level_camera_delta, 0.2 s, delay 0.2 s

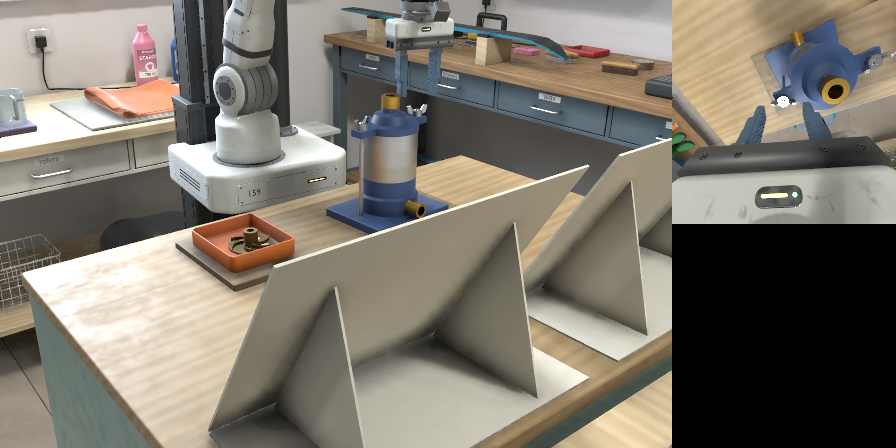R 144 296 1308, 0 100 0, -93 0 -36, 49. Camera 532, 0 39 92, 100 0 0

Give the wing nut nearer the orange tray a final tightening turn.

R469435471500478500500
